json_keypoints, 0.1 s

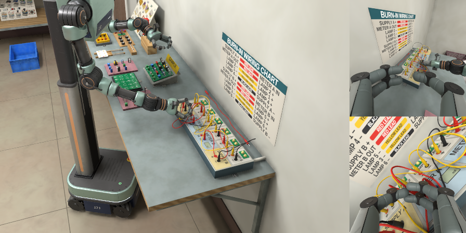R 607 -128 106, 89 32 -33, 5 -77 -63, 0, tips 0 -7 130, 12 6 131, -12 -1 129. L 420 147 324, 77 -54 -32, -58 -82 0, 18, tips 0 18 129, 12 -17 131, -12 -17 130. Base. Camera 799 -1676 1197, -15 80 -59, 98 18 0
{"right": {"points": [500.4, -167.4, 145.6, 606.5, -120.7, 112.7, 607.4, -136.2, 100.0], "thumb": [0.0, -6.6, 129.9], "index": [11.5, 5.7, 131.2], "middle": [-11.5, -0.7, 129.0]}, "left": {"points": [327.0, 212.3, 362.9, 408.9, 131.4, 324.3, 430.9, 162.6, 324.4], "thumb": [0.0, 18.2, 129.4], "index": [11.5, -17.1, 130.6], "middle": [-11.5, -17.2, 130.5]}, "base": [0.0, 0.0, 0.000]}

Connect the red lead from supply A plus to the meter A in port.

{"right": {"points": [500.4, -167.6, 137.5, 606.4, -120.9, 104.6, 607.4, -136.5, 91.7], "thumb": [0.0, 0.9, 124.8], "index": [11.5, -2.1, 127.4], "middle": [-11.5, -4.0, 126.7]}, "left": {"points": [327.4, 212.2, 362.9, 409.3, 131.2, 324.2, 431.3, 162.5, 324.2], "thumb": [0.0, 18.7, 129.4], "index": [11.5, -16.7, 130.2], "middle": [-11.5, -17.3, 130.4]}, "base": [0.0, -0.2, 0.000]}
